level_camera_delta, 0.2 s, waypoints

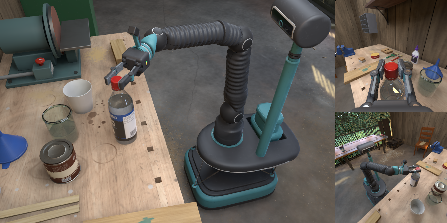R -150 486 636, -45 3 -89, -90 -1 45, 33. Camera 1609, -1 69 72, 100 1 0

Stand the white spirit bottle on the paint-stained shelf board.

R493522497503524497490
